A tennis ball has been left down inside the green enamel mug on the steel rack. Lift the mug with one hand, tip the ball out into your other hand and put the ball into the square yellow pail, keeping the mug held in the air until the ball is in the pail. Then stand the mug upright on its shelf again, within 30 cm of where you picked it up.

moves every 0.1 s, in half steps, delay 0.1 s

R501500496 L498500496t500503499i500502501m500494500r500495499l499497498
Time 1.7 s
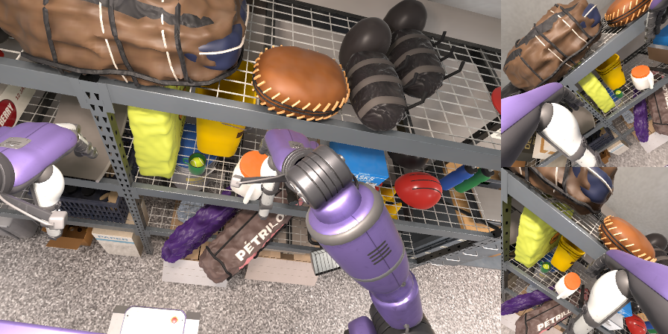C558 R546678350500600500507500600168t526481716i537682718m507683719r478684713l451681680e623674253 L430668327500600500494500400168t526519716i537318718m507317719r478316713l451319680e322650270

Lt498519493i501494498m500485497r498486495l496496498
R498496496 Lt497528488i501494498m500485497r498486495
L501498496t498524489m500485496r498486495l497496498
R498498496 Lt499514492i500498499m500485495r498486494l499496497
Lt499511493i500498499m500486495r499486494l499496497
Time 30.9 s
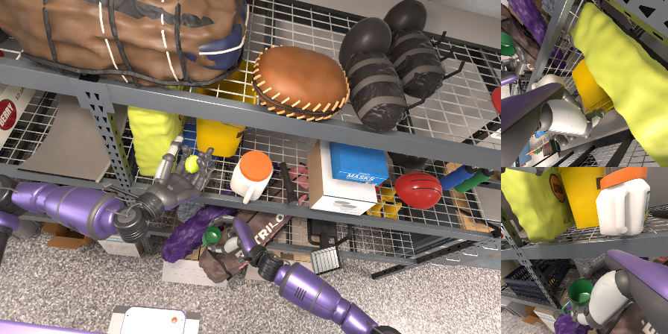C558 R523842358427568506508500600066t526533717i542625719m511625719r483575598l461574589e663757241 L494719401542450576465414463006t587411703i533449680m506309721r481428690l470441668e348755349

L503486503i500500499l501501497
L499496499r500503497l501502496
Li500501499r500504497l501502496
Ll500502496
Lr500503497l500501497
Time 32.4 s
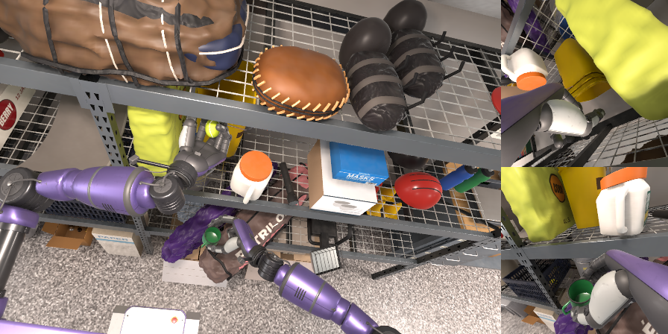C558 R523842358427568506508500600066t526533717i542625719m511625719r483575598l461574589e663757241 L506690422526446580470417453005t587411703i532453676m506309721r482435682l472448648e373735347

L530464588506486500500i500501499r500501499l500500496e559456481
L528474591506488503500l500500496e551424471
L523478592505488507500l500500496e557418462
L521490595500490511500t501499499i500500499l500500496e569438460
L518498596498492514500l500500496e582478467
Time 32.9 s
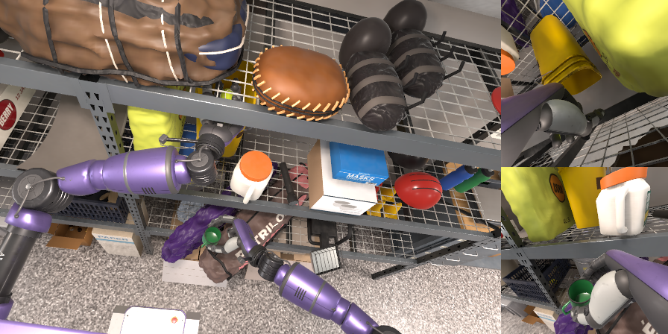C558 R523842358427568506508500600066t526533717i542625719m511625719r483575598l461574589e663757241 L514680448511439578478422442004t587411703i532454675m506309721r482435682l472449641e392719340

L512512587494494516500l500500496e581514477
L507522575489494517500t501500500r500501499l500500496
L499524557488496519500l500500496
L496526540487498518500t501500500l500500496
L493524526485500513500r500501499l500500496
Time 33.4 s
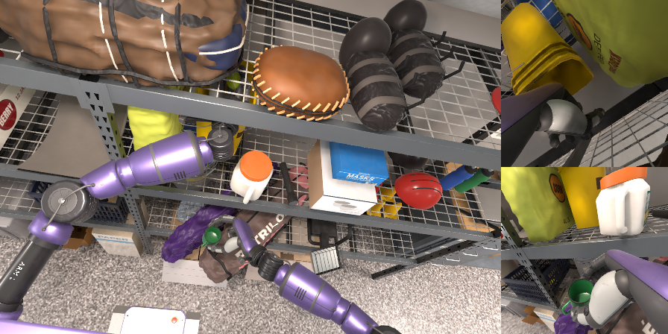C558 R523842359427568506508500600066t526533717i542625719m511625719r483575598l461574589e663757241 L518683471509440580494420441003t589411702i532454674m506309721r482434682l472448634e413717332

L492520517488500510500l500500496
L492510506492500506500t501500499l500499497
Ll499499497
Lr500501499l499499497
L498498493t501500500l499500496
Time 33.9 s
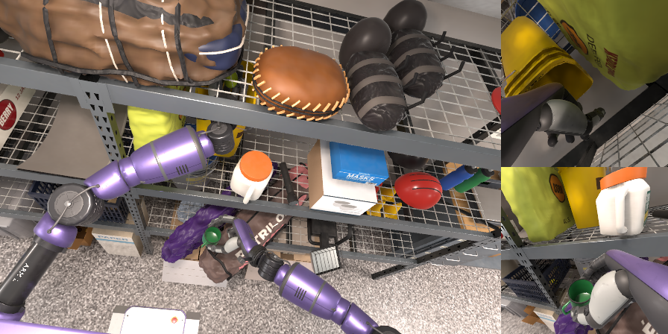C558 R523842359427568506508500600066t526533717i542625719m511625719r483575598l461574589e663757241 L517688477513447584501416446003t590410701i532454674m506309721r482434682l471448628e416718331

Ll500499496
Lt501500500l500499496
Ll500499497
Lt501500500i500501500l499499497
Lt503499499i501495507r500509493
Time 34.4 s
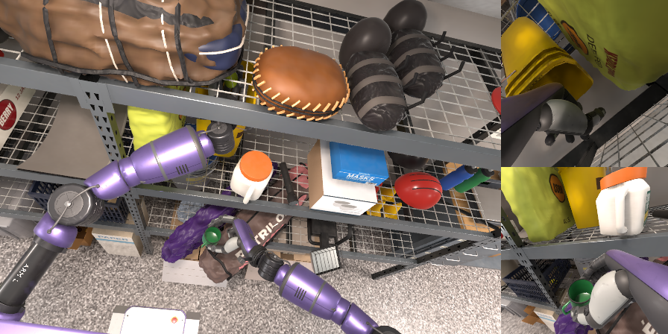C558 R523842358427568506508500600066t526533717i542625719m511625719r483575598l461574589e663757241 L517688477513447584501415447003t591411701i532454674m506309721r482434682l470446621e416718331

Lt514485490i505454535m500490498r500504497
Lt527451463i512384542m500469491r498465525l497497517
Lt515425441i516331501m501447477r493385537l481451560
Lt490429444i511354459m501450473r489334498l464383554
Lt472455467i504421454m501460470r490362461l459359507
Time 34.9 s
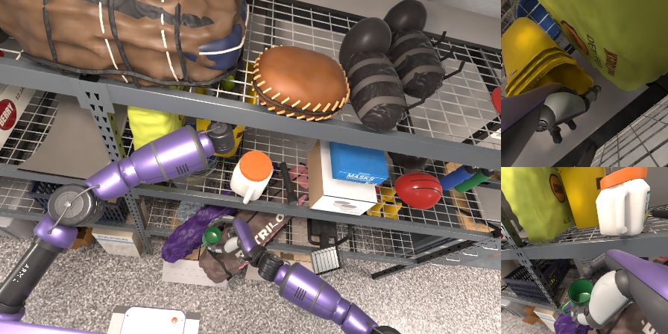C558 R523842358427568506508500600066t526533717i542625719m511625719r483575598l461574589e663757241 L517687477513448584501415447040t621346650i548298707m507263704r477353719l459416670e417718330

Lt483483488i497479481m501479481l477405474
Lt493497499i497498497m501486486r498478480l499464477
Lt502501500i499496496m501495494r500494493l504486487
Lt499500501m500499498l503490490
Lm500501501r500499499
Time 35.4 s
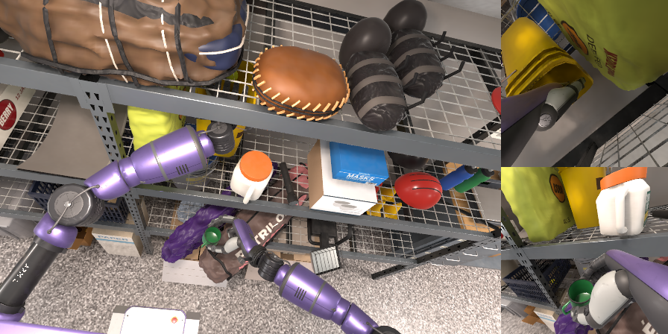C558 R523842358427568506508500600066t526533717i542625719m511625719r483575598l461574589e663757241 L517687476513448584501415447052t598319630i547250671m508230677r469247671l430289653e417718331

Ll500498498
Lt501500500m500501502
Lt502501500
Lt499500500
hold
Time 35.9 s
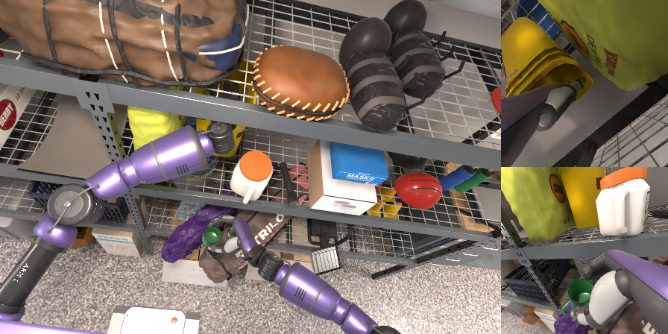C558 R523842358427568506508500600066t526533717i542625719m511625719r483575598l461574589e663757241 L517687476513447584501415447053t599319630i547248669m508231678r469246670l430285649e416718331

hold
hold
hold
hold
hold
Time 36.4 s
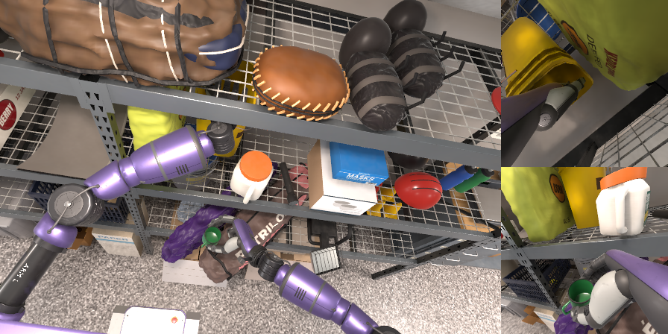C558 R523842358427568506508500600066t526533717i542625719m511625719r483575598l461574589e663757241 L517688476513447584501415447052t597318630i547248669m508232679r469246670l430285649e416718331

L493482475505502494500
L488464454512506487500
R498498496 L483450436516510482500
R497494494t503533494m499483495 L483448424519514482500
R494472497496502502500 L492456414522518485500e430502525
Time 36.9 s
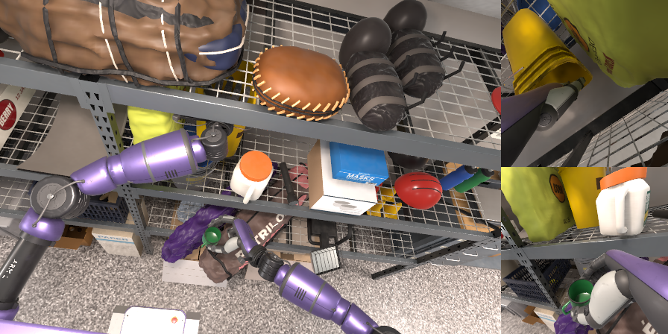C558 R523842358427568506508500600066t526533717i542625719m511625719r483575598l461574589e663757241 L515680466512440579489420440052t597318630i547248669m508232679r469246671l430285649e406715334

R489444500493504502500 L499464409522520488500
R482414505490508499500e489472539 L502474404521520489500
R473398508487510499500e488460549 L503482399517520491500
R469392515489512500500e483450560 L504488395510522493500
R468390525492514500500e475440572 L500486394502520491500
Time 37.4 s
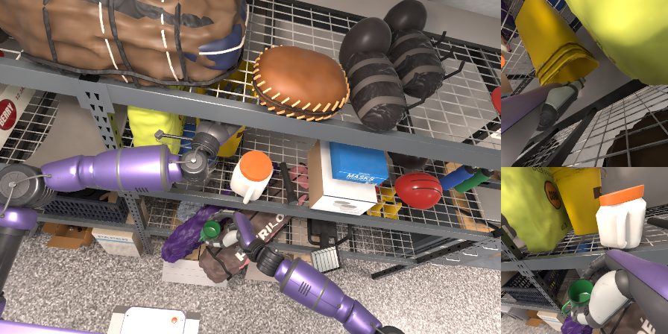C558 R520822360426567507516508598066t527533718i541625719m510625719r483575598l461574589e662753242 L515672440520428567469431435052t597318630i547249670m508232679r469246671l430285649e383712339

R469400531493518499500e469442580 L494490394494520489500
R465398544496520499500e461434592 L490474393489518485500
R464408554497524497500e452432605 L486464394485518484500
R463418564500528497500e441430611 L485460396482518484500
R463430575503532497500e428432619 L482450402480518484500
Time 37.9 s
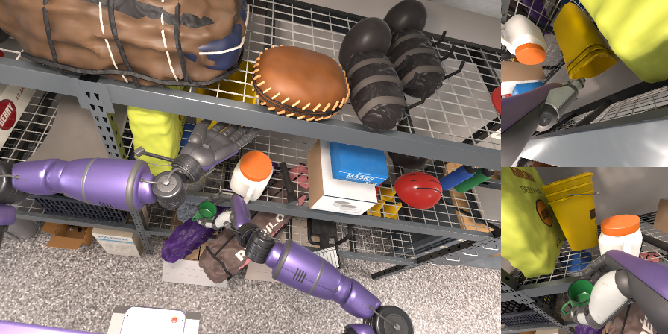C558 R513797373430569518537513592066t527533718i541625719m510625719r483575598l461574589e656737258 L513669413527434571450428452052t597318630i547249670m508232679r469247671l430285649e367709339

R465444582505534494500e416436624 L481446406478518485500
R467458586508536494500e406444625 L482440413481518485500
R467470589508538494500e397454626 L486444424482518487500
R468482593510538495500e385464625 L491450440488514489500
R470492595511538494500e380476621 L491462456493510493500
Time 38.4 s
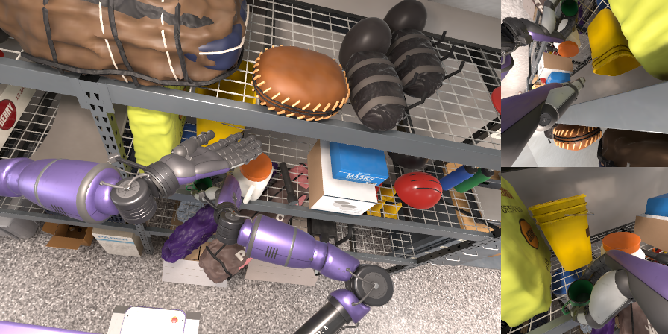C558 R505786398443571542566508575066t527533718i541625719m510625719r483575598l461574589e636720285 L509657390535447578436426478052t597318630i547249670m508232679r469247671l430285649e357702336

R471504596511538494500e373490617 L496478475498506496500
R473512597510538495500e371502610
R474516593510536498500t501533493m500484495e374512598
R479520581510532498500 L503496497
R486532547507520498500e430552564
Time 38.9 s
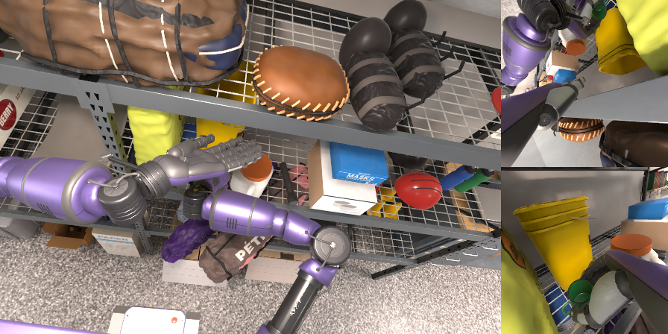C558 R500789425463569562587502550066t527533718i541625719m510625719r483575598l461574589e606715311 L508653387536449578434427483052t597318630i547249670m508232679r469247671l430285649e355700335

R495540514e476578543
R503540497e500588530
R504536496e507586522
R500530497e506574517
R497520497e502554513
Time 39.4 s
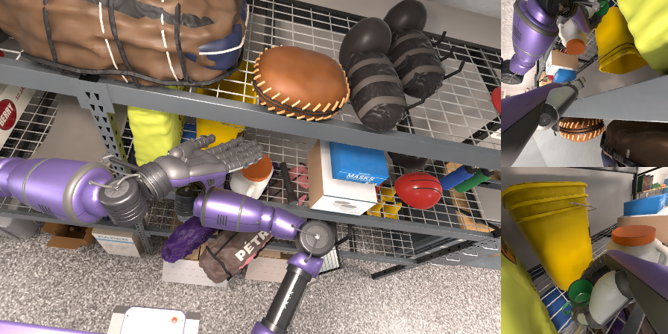C558 R499799429468569565590500544066t526533718i541625719m510625719r483575598l461574589e599729320 L509653386536448578434427482052t597318630i547249670m508232679r469247671l430285649e355700335

R497510494e495538512
Re495524509
hold
hold
R499506499
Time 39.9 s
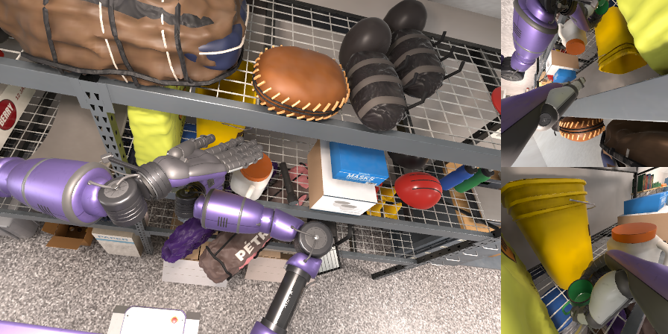C558 R499800429468568566589499545066t527533718i542625719m510625719r483575598l461574589e600735321 L508653386536448578434427482052t597318630i547249670m508232679r469247671l430285649e355700335

hold
hold
L500498494
hold
hold
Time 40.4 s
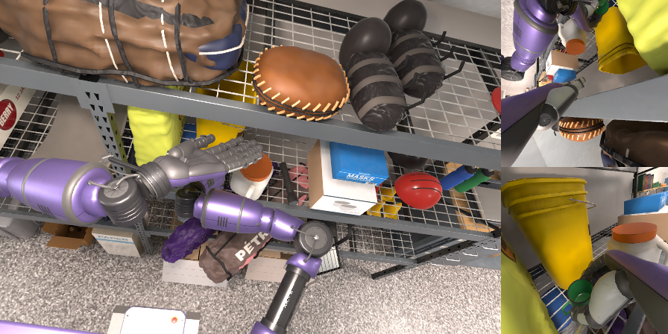C558 R499800430468568566589499545066t527533718i542625719m510625718r483575598l461574589e600735321 L508653386536448578434427482052t597318630i547249670m508232679r469247671l430285649e355700335

R498506496t500527495i498487497m500488497
Rt500510499i499495499m500495499
Rt500499500i500501500m500501500
Rt500498500i500502500m500502500
Rt500497500i500503500m500503500 L501498496
Rt500497500i500504500m500503500
Rt499491500i500512500m500512500r500499503l500499503
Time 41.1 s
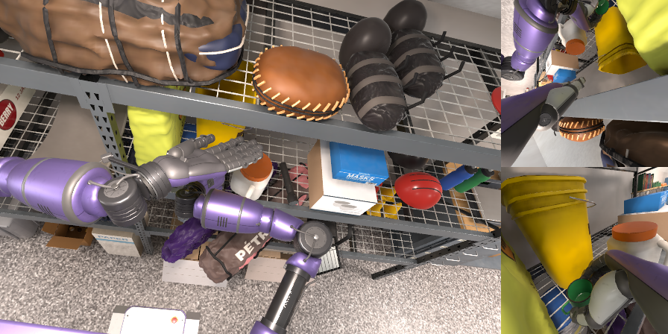C558 R499801430468568566589500545072t527530718i542628719m511628719r483575598l461574589e600735321 L508653386536448578434427482052t597318630i547249670m508232679r469247671l430285649e355700335

Rt499484499i500519500m500519500r500496511l501496509
Rt499483499i500521500m500521500r500498508l501497506
Rt500489500r500495507l502498508
Rr500497506l501499507
Rl501499507
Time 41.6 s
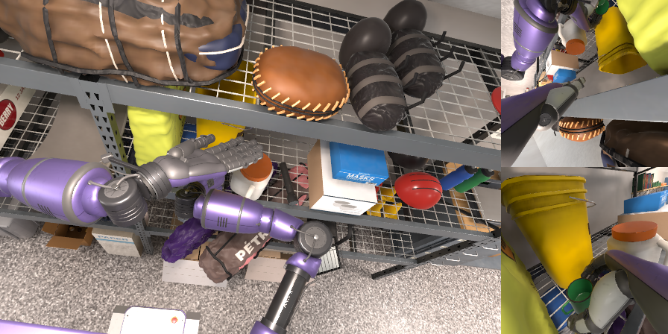C558 R499801430467568566589500545115t526510717i542652719m511652719r483571607l462570597e600735321 L508653386536448578434427482052t597318630i547249670m508232679r469247671l430285649e355700335

Rr500500503l500500503
Rr500501503l501500502
hold
Rr500501502
hold
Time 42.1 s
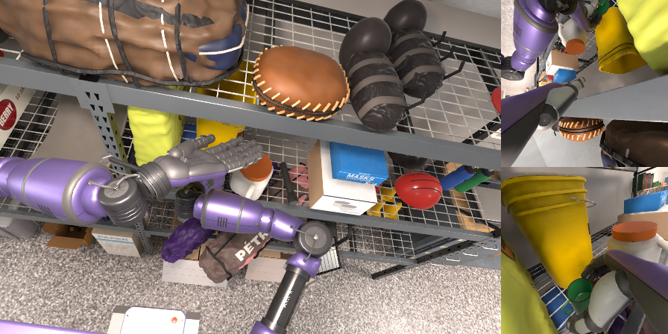C558 R499801430467568566589500545118t526509718i542654719m511653719r483570615l463569605e600735321 L508653386536448578434427482052t597318630i547249670m508232679r469247671l430285649e355700335

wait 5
R500496497
R498486496e496524507
R500474494e498538509
R500460494501500499500
R501446496504500498500
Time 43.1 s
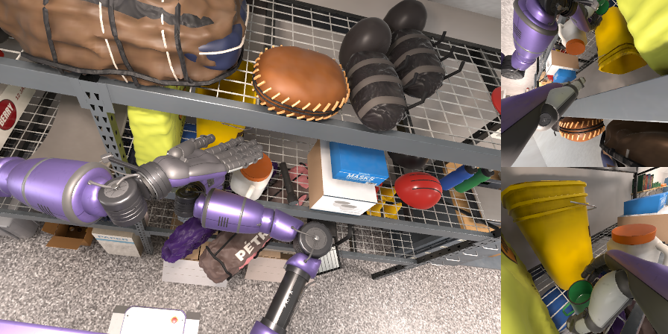C558 R499798429468568565590500545118t526509718i542654719m511653719r483570615l463569605e601738321 L508653386536448578434427482052t597318630i547249670m508232679r469247671l430285649e355700335

R503430494e493480499
R504420490504502498500e494472497
R505414491e493468496
R505418491504500496500e493470496
R507430493e494480497
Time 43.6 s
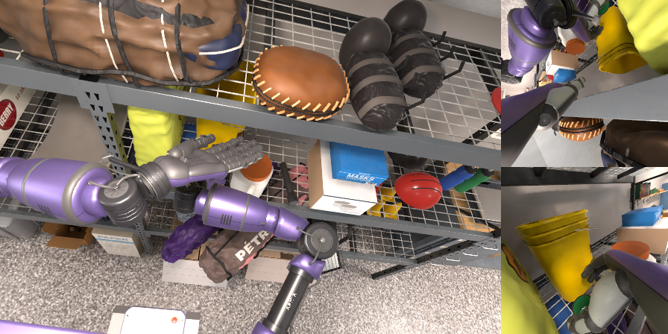C558 R500778428469567568590497544118t526509718i542654719m511653719r483570615l463569605e602730319 L508653386536448578434427482052t597318630i547249670m508232679r469247671l430285649e355700335

R505444494504500498500e496488499
R503468494
hold
R499498499
hold
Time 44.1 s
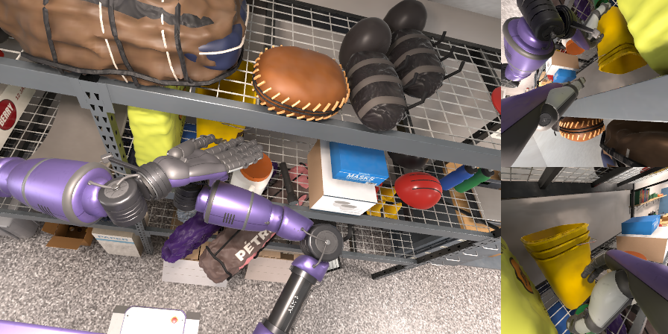C558 R502769427470566569590495544118t526509718i542654719m511653719r483570615l463569605e603724317 L508653386536448578434427482052t597318630i547249670m508232679r469247671l430285649e355700335

hold
hold
R500496494
R497496494
hold
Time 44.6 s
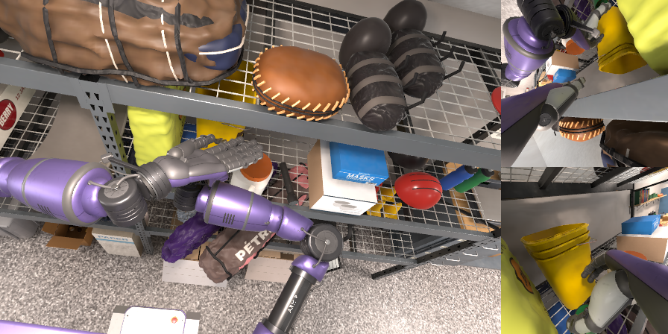C558 R502769427470566569590495544118t526509718i542654719m511653719r483570615l463569605e603724317 L508653386536448578434427482052t597318630i547249670m508232679r469247671l430285649e355700335

hold
R500498497
hold
hold
hold
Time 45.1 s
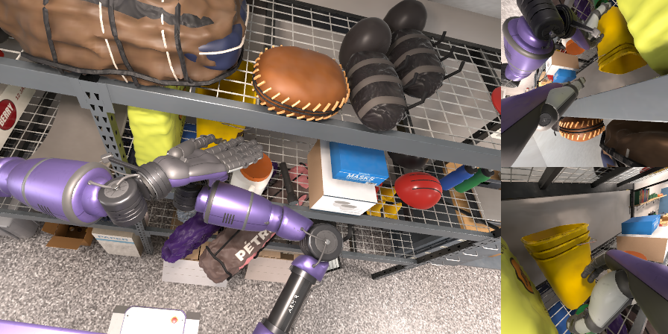C558 R501769427470566569590495544118t526509718i542654719m511653719r483570615l463569605e603724317 L509653386536448578434427482052t597318630i547249670m508232679r469247671l430285649e355700335

hold
hold
hold
hold
hold
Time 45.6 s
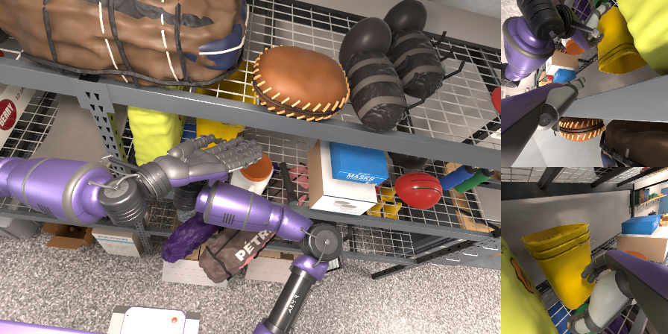C558 R501769427470566569590495544118t526509718i542654719m511653719r483570615l463569605e603724317 L508653386536448578434427482052t597318630i547249670m508232679r469247671l430285649e355700335

done
